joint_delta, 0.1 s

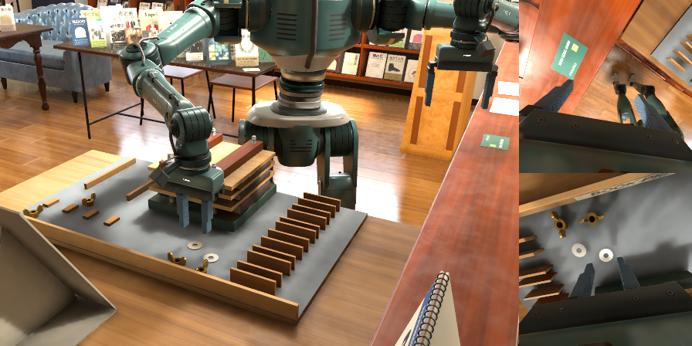R joints 68 39 -78 67 75 -82 -122, 558 -286 64, 0 0 -100, -51 -86 0, 42. L joints 83 65 -70 118 94 -104 41, 390 286 264, 0 0 -100, -20 -98 0, 110. Torso joints 487. Base. Camera 1495 -231 603, -91 7 -42, 7 100 2

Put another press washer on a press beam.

R490493499484495514493500 L500500500499500500500500 B500500500
